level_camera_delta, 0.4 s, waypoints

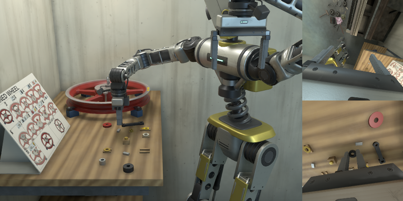R -146 554 1351, 0 100 0, 2 0 100, 21. L 218 183 820, 0 100 0, -100 0 -3, 110. Base. Camera 616, 0 32 95, 100 1 0

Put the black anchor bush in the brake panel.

R452433643500500500479 L500500500 B500500500
